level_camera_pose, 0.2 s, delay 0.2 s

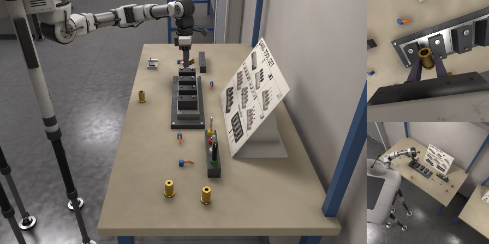R 11 606 1299, 4 100 -8, -8 -8 -99, 31. Base. Camera 1610, 0 57 82, 100 0 0
R503651575504600492492492401031 B500500500

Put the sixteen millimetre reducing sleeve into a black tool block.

R482659566468595498499498400000
